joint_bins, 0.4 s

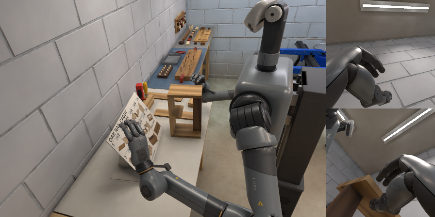R joints -6 39 -9 85 -11 98 70, 394 -259 288, 8 99 7, -7 -7 100, 40, tips 17 19 124, 26 75 124, 6 75 125, -15 75 121. L joints -27 41 1 122 16 48 25, 460 293 385, 85 -51 9, 12 3 -99, 41, tips 17 -18 123, 26 -76 125, 6 -76 124, -15 -77 121. Torso joints 780. Base. Camera 39 775 892, 40 -72 -57, -90 -44 -8

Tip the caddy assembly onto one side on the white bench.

128 126 126 132 126 123 127 107 128 128 128 128 128 128 128 128 128 128 128 128 128 128 128 128 128 128 128 111 128 128 128 128 128 128 128 128 128 128 128 128 128 128 128 128
